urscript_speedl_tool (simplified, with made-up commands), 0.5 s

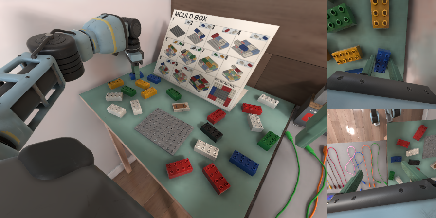R 251 167 80, 0 100 0, -82 0 57, 110. L -138 359 623, -1 100 0, -44 0 90, 37. Base. Head 35 44. Camera 376, 0 69 72, 100 0 0

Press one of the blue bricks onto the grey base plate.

right: speedl(in_tool([0.000, 0.000, 0.000, 0.00, 0.00, 0.00]), a=5)
right: rq_move(0)
left: speedl(in_tool([0.000, -0.001, -0.041, 0.00, 0.00, 0.00]), a=5)
left: rq_move(255)
set_base([0.000, 0.000, 0.000])
set_head([0.00, 0.00])
